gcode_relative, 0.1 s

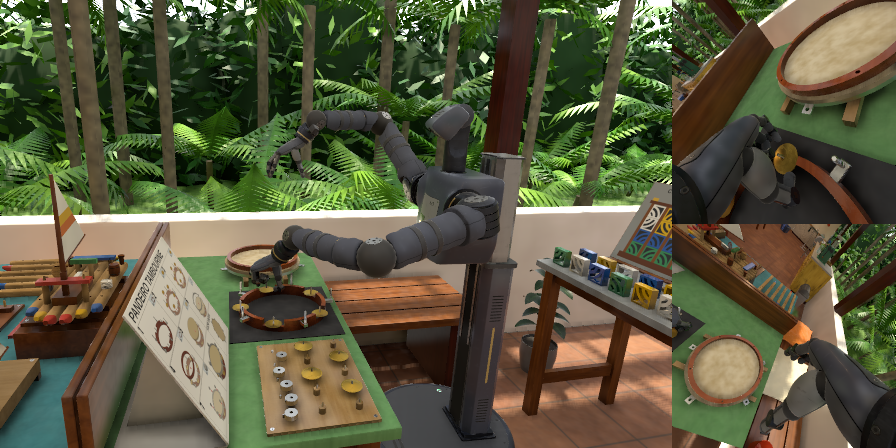R 549 -308 328, 0 0 -100, 100 0 0, 96, tips 15 -12 123, 21 106 124, 4 106 125, -13 107 122, -28 104 102. L 628 -1 14, 2 -2 -100, -81 58 -3, 32, tips 16 -14 108, 16 -79 109, 6 -43 73, -10 -41 63, -22 -40 57. Base. Camera 652 1300 581, -17 -95 -26, -99 17 4

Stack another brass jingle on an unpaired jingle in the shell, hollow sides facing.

T2 G91 G1 X0.1 Y0.0 Z3.9 A0.0 B0.0 C0.0 S32.2
T2 M100 (ring) 0.0 0.0 1.2
